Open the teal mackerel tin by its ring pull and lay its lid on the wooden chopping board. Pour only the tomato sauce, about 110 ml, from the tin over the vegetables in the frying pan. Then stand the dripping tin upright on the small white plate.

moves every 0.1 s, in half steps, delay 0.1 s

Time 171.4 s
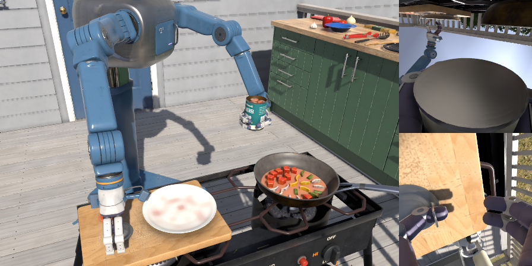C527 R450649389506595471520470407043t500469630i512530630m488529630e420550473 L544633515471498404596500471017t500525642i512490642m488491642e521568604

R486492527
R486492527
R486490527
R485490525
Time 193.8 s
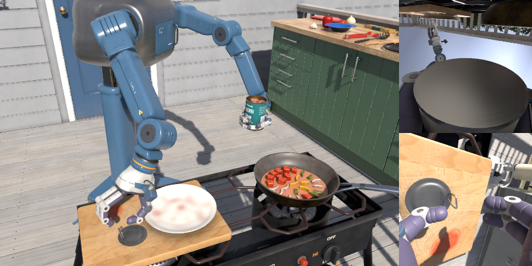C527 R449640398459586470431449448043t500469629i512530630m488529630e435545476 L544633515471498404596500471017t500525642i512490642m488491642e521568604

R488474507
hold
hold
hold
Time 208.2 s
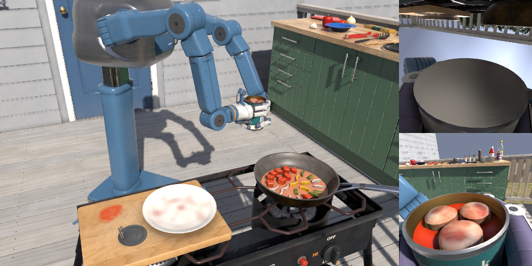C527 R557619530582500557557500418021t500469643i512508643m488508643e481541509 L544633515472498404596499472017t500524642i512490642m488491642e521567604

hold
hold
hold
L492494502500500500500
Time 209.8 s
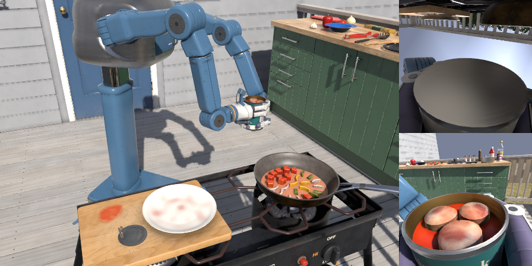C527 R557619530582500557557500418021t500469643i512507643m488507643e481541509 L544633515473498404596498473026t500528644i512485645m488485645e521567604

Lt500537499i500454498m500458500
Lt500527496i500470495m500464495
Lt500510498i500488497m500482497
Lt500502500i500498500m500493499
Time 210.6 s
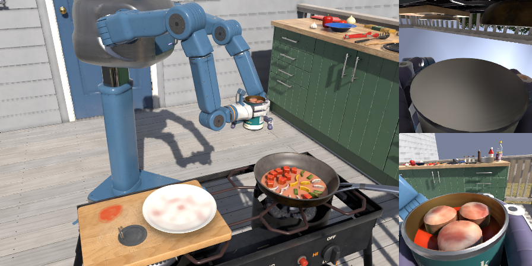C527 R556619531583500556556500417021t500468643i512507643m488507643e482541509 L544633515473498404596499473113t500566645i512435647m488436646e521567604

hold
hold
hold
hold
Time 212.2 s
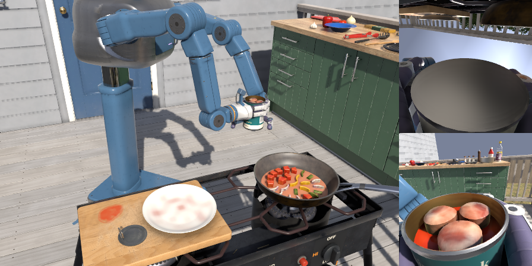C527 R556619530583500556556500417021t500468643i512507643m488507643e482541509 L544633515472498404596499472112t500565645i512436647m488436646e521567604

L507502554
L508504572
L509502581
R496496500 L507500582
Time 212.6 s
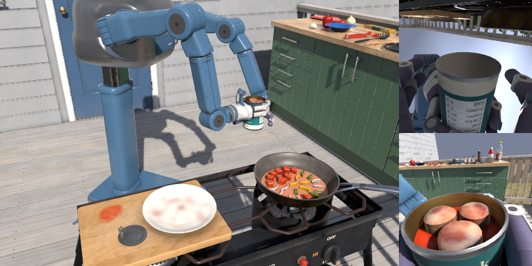C527 R557619530583500556556500417021t500468643i512507643m488507643e482541509 L547635526471499404596500471112t500565645i512436647m488436646e525566609

R496496489498504501500 L507498582500500500500
R499496475498506501500 L506498580
R503496458498510501500 L506498580
R504498444500514500500 L506500576
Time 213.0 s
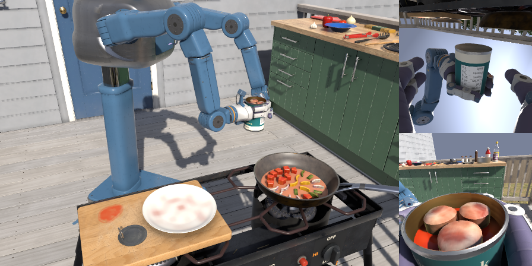C527 R557619526585500553553500415021t500468643i512507643m488507643e481541508 L550635546472499404596500472112t500565645i512436647m488436646e531562618

R505498431500516500500 L504498561
R506496424498518501500 L502498541
R505496420499518503500 L498498524
R506496421499518503500
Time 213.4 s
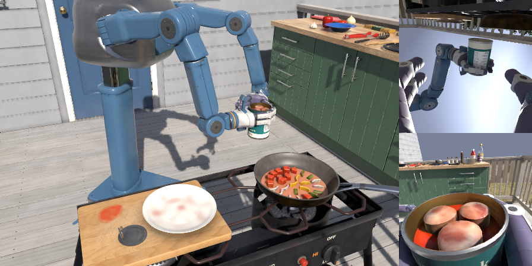C527 R559619510590499543543500410021t500468643i512507643m488507643e477543502 L552636557472499404596500472112t500565645i512436647m488436646e535561626

R508496420498520501500
R508496420498520501500
R506498421499520503500
R505498422499520505500
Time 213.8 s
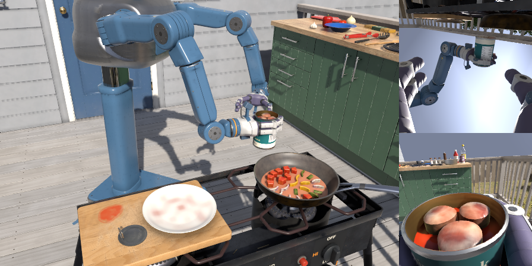C527 R562620492596500529529500404021t500468643i512507643m488507643e473545497 L552636557471498404596500471112t500565645i512436647m488436646e535561627

R505498422497520507500
R505498422496520509500
R505500422496520512500
R502500426497518514500
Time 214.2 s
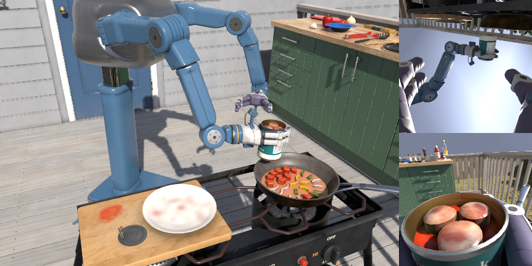C527 R564621474599505515516499401021t500468643i512507643m488507643e469547493 L552636557471498404596500471112t500565645i512436647m488436646e535561627

R502500433498516515500
R498500443495514515500
R497498457496512512500
R496496474498510508500
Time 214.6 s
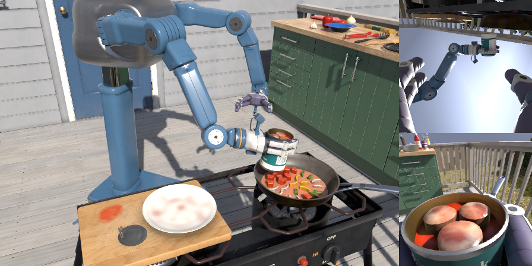C527 R566622459599514504505498400021t500468643i512507643m488507643e467548491 L552636557471498404596500471112t500565645i512436647m488436646e535561627

R496494489499506505500
hold
hold
hold
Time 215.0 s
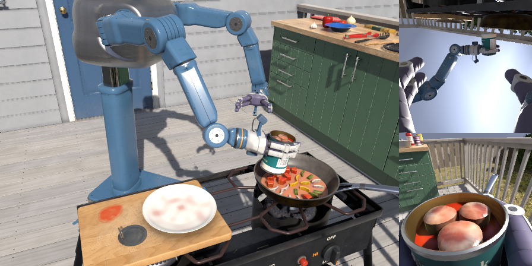C527 R566622456599517501501497400021t500468643i512507643m488507643e467547491 L552636557471498404596500471112t500565645i512436647m488436646e535561627

hold
hold
hold
hold
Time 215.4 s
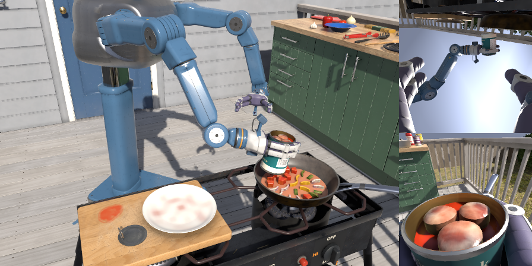C527 R566622456599517501501497400021t500468643i512507643m488507643e467547491 L552636557471498404596500471112t500565645i512436647m488436646e535561627

hold
hold
hold
hold
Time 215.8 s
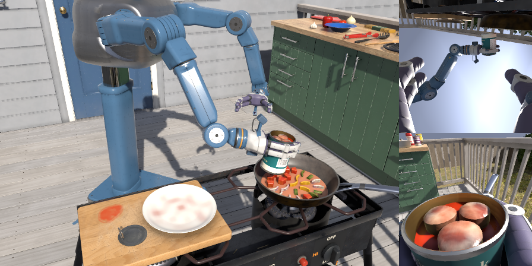C527 R566622456599517501501497400021t500468643i512507643m488507643e467547491 L552636557471498404596500471112t500565645i512436647m488436646e535561627

hold
hold
hold
hold
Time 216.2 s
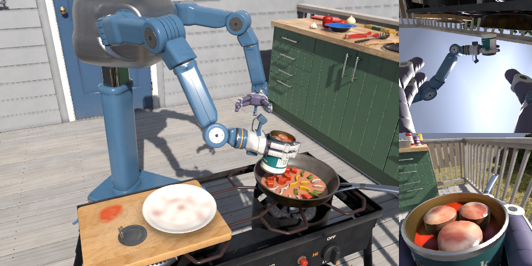C527 R566622456599517501501497400021t500468643i512507643m488507643e467547491 L552636557471498404596500471112t500565645i512436647m488436646e535561627

hold
hold
R493500504500498507500
R493506504499498514500
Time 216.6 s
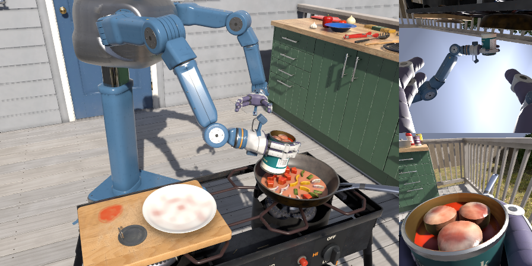C527 R566622457598517501502498400021t500468643i512507643m488507643e467547491 L552636557471498404596500471112t500565645i512436647m488436646e535561627

R490510503497500523500
R489510502498500527500
R489510502496500528500
R488512503495500526500
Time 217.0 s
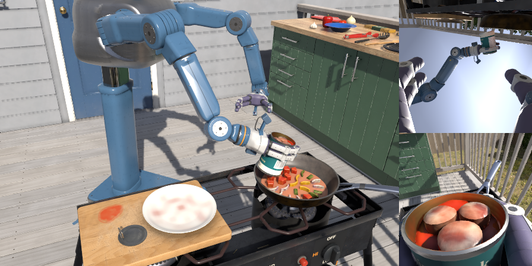C527 R566625457595531502503497400021t500468643i512507643m488507643e466544491 L552636557471498404596500471112t500565645i512436647m488436646e535561627

R488508503497500525500
R490506503497500523500
R491502505498500520500
R490502506497500518500
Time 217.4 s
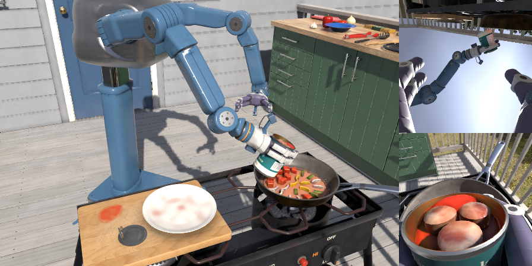C527 R565629456587549501504495400021t500468643i512507643m488507643e466540492 L552636557471498404596500471112t500565645i512436647m488436646e535561627

R489500504496500516500
R489500504499500517500
R489500504498500515500
R489502504498500515500
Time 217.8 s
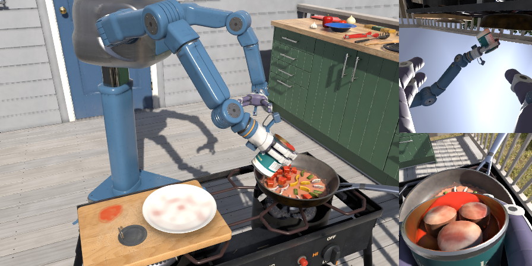C527 R564631456581559500505494400021t500468643i512507643m488507643e467538493 L552636557471498404596500471112t500565645i512436647m488436646e535561627

R490502506498500515500
R490500506497500514500
R489500504498502513500
R489500504498502513500
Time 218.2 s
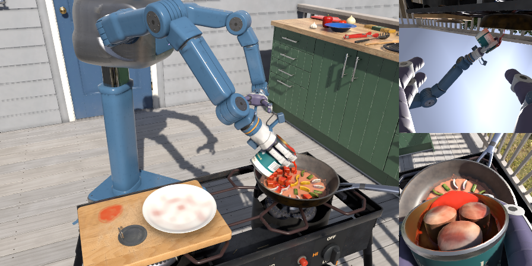C527 R563632456574567499505493400021t500468643i512507643m488507643e468537495 L552636557471498404596500471112t500565645i512436647m488436646e535561627

R490498506497500511500
R490498506497500511500
R490498506498500513500
R491498505497500511500
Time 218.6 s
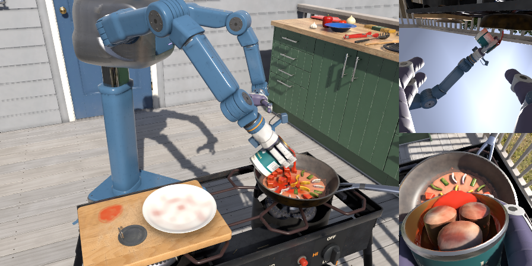C527 R563633456568573498506492400021t500468643i512507643m488507643e469536496 L552636557471498404596500471112t500565645i512436647m488436646e535561627

R491496505499500510500
R490496506499500510500
R489498504498500508500
R490496503498500508500
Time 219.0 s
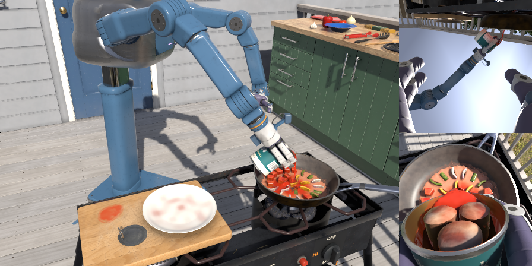C527 R563634456562578497506491401021t500468643i512507643m488507643e471536498 L552636557471498404596500471112t500565645i512436647m488436646e535561627

R490496503498500508500
R492496502498500508500
R492496502500500507500
R490496503500500507500
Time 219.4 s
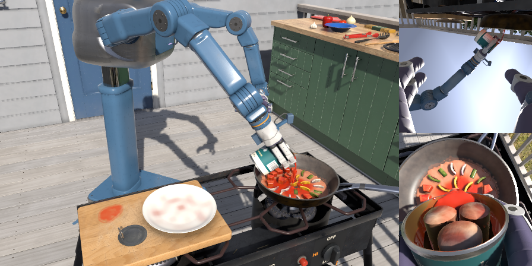C527 R563634456557582496507491401021t500468643i512507643m488507643e472537499 L552636557471498404596500471112t500565645i512436647m488436646e535561627

R491496505499500505500
R493494504499500505500
hold
R492494502499500503500
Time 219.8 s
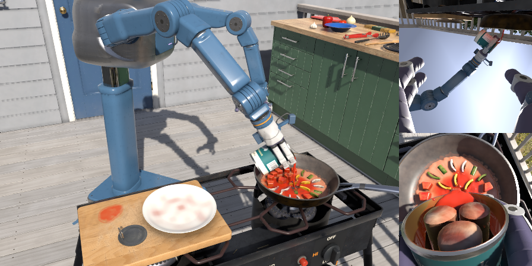C527 R562635456554584496507491401021t500468643i512507643m488507643e473537500 L552636557471498404596500471112t500565645i512436647m488436646e535561627

hold
R490494503
hold
hold
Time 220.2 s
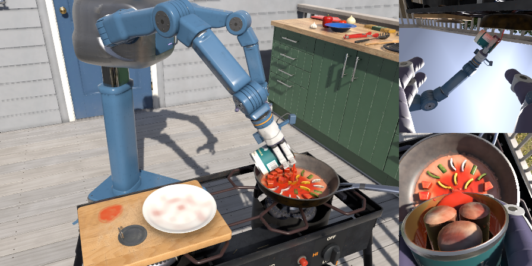C527 R562635456553585496507491401021t500468643i512507643m488507643e473537500 L552636557471498404596500471112t500565645i512436647m488436646e535561627

hold
hold
hold
hold
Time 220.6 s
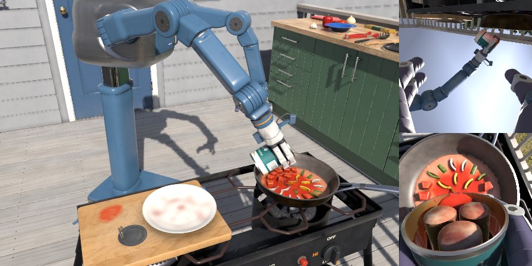C527 R562635456553585496507491401021t500468643i512507643m488507643e473537500 L552636557471498404596500471112t500565645i512436647m488436646e535561627

hold
hold
hold
hold
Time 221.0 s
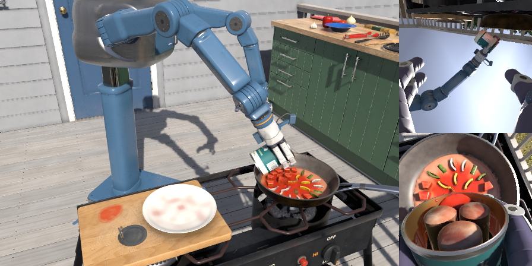C527 R562635456553585496507491401021t500468643i512507643m488507643e473537500 L552636557471498404596500471112t500565645i512436647m488436646e535561627

R492492502
hold
hold
hold
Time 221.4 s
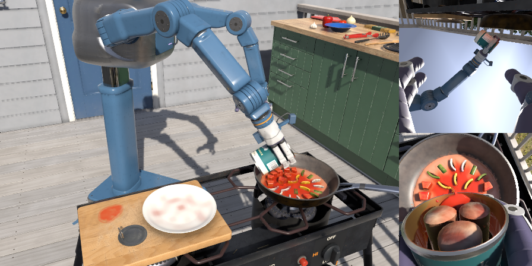C527 R562635456553585496507491401021t500468643i512507643m488507643e473537500 L552636557471498404596500471112t500565645i512436647m488436646e535561627

hold
hold
hold
hold
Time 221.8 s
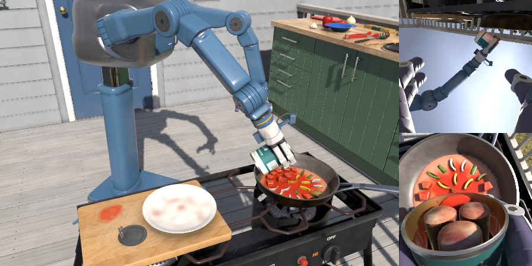C527 R562635456553585496507491401021t500468643i512507643m488507643e473537500 L552636557471498404596500471112t500565645i512436647m488436646e535561627

hold
hold
hold
hold
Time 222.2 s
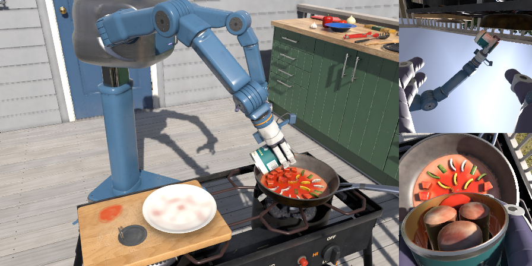C527 R562635456553585496507491401021t500468643i512507643m488507643e473537500 L552636557471498404596500471112t500565645i512436647m488436646e535561627

hold
hold
hold
hold
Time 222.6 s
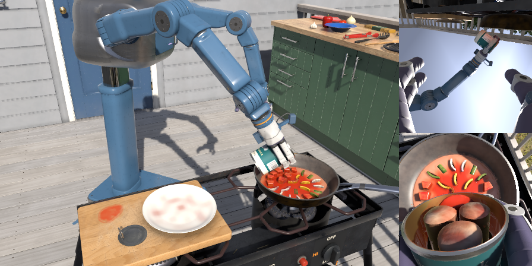C527 R562635456553585496507491401021t500468643i512507643m488507643e473537500 L552636557471498404596500471112t500565645i512436647m488436646e535561627

hold
hold
hold
hold
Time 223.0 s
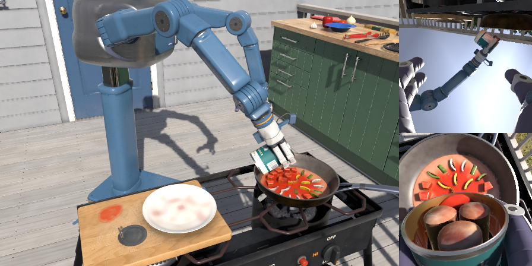C527 R562635456553585496507491401021t500468643i512507643m488507643e473537500 L552636557471498404596500471112t500565645i512436647m488436646e535561627

hold
hold
hold
hold
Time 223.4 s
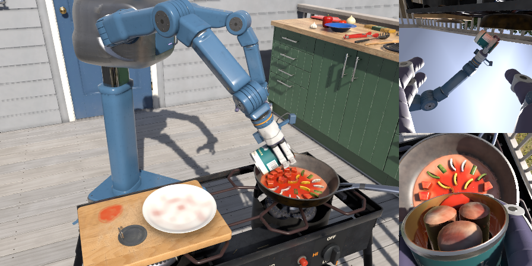C527 R562635456553585496507491401021t500468643i512507643m488507643e473537500 L552636557471498404596500471112t500565645i512436647m488436646e535561627

hold
hold
hold
hold
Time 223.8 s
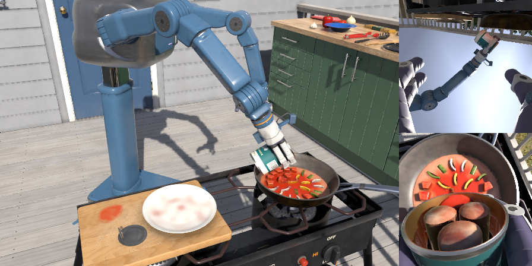C527 R562635456553585496507491401021t500468643i512507643m488507643e473537500 L552636557471498404596500471112t500565645i512436647m488436646e535561627

hold
hold
hold
hold
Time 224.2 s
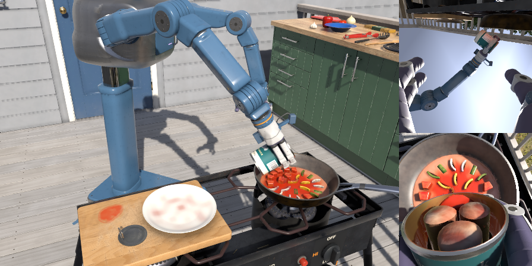C527 R562635456553585496507491401021t500468643i512507643m488507643e473537500 L552636557471498404596500471112t500565645i512436647m488436646e535561627

hold
hold
hold
hold
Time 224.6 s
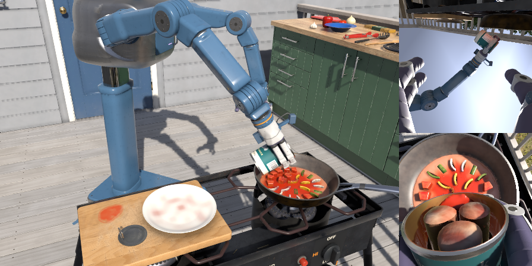C527 R562635456553585496507491401021t500468643i512507643m488507643e473537500 L552636557471498404596500471112t500565645i512436647m488436646e535561627

hold
hold
hold
hold
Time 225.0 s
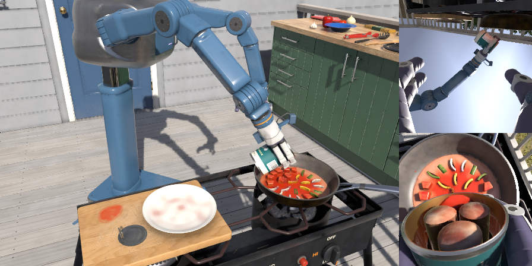C527 R562635456553585496507491401021t500468643i512507643m488507643e473537500 L552636557471498404596500471112t500565645i512436647m488436646e535561627

hold
hold
hold
hold
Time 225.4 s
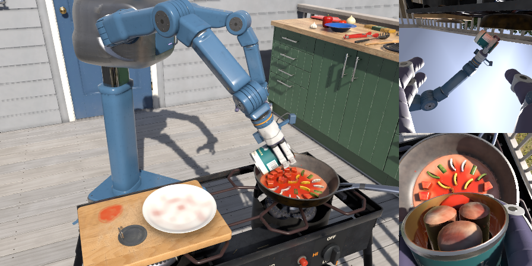C527 R562635456553585496507491401021t500468643i512507643m488507643e473537500 L552636557471498404596500471112t500565645i512436647m488436646e535561627

hold
hold
hold
hold
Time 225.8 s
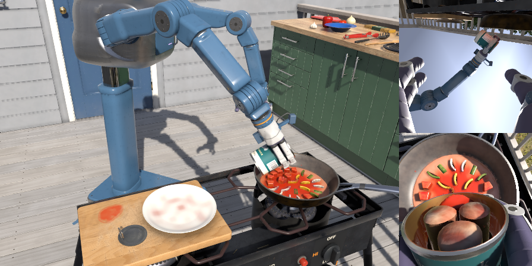C527 R562635456553585496507491401021t500468643i512507643m488507643e473537500 L552636557471498404596500471112t500565645i512436647m488436646e535561627

hold
hold
hold
hold
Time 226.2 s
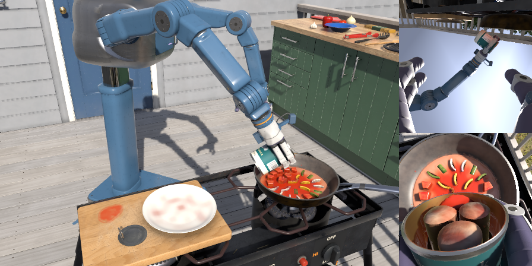C527 R562635456553585496507491401021t500468643i512507643m488507643e473537500 L552636557471498404596500471112t500565645i512436647m488436646e535561627

hold
hold
R490496503499500503500
R490496503500500507500
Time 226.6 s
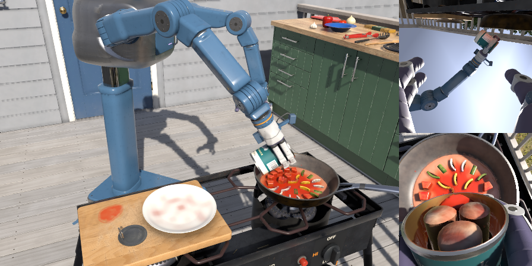C527 R562635456553585496507491401021t500468643i512507643m488507643e473537500 L552636557471498404596500471112t500565645i512436647m488436646e535561627

R490496503499500510500
R488498503497500511500
R485502507499500510500
R484504508500500512500
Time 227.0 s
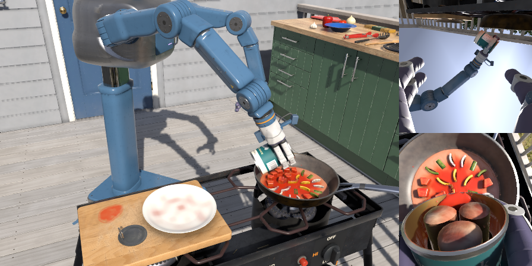C527 R562635456547588495508490401021t500468643i512507643m488507643e474538501 L552636557471498404596500471112t500565645i512436647m488436646e535561627

R482506509499500514500
R480506510498500513500
R477508512500500512500
R478510513501500513500
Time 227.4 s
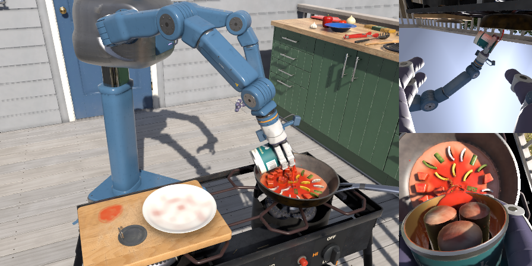C527 R561636456541591494509489401021t500468643i512507643m488507643e476540502 L552636557471498404596500471112t500565645i512436647m488436646e535561627

R476512514502500515500
R473514517502500515500
R471514518501500513500
R470516520503500512500
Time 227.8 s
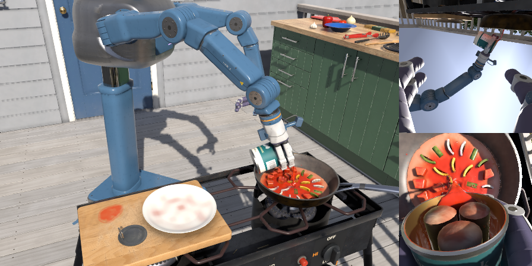C527 R560637456534594493510489401021t500468643i512507643m488507643e477542503 L552636557471498404596500471112t500565645i512436647m488436646e535561627

R470516520504500514500
R469518519503500512500
R469518519503502510500
hold
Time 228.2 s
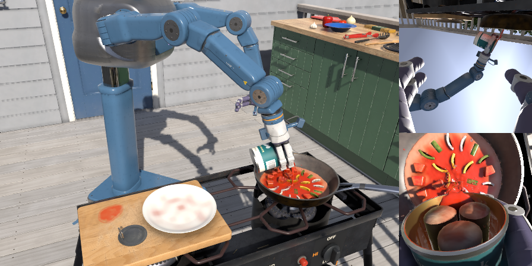C527 R560637455530595493510489401021t500468643i512507643m488507643e479545504 L552636557471498404596500471112t500565645i512436647m488436646e535561627

hold
hold
hold
hold
